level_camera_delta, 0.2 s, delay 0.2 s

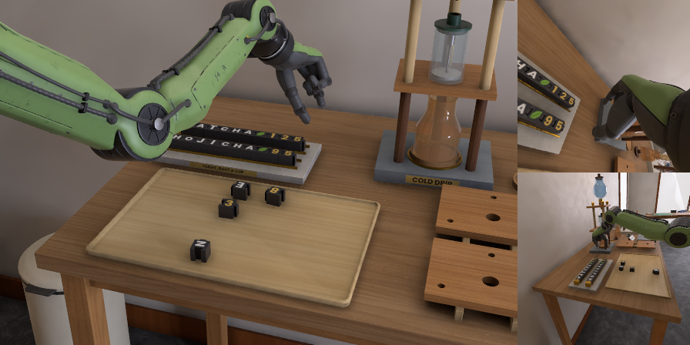R 93 477 1086, 39 91 -12, 44 -7 89, 34, tips 15 13 124, 15 81 126, 6 44 74, -10 40 66. Base. Camera 596, 0 49 87, 100 0 0

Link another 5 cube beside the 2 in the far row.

R501499498500501500501t500500500i500500500m500500500r500500499
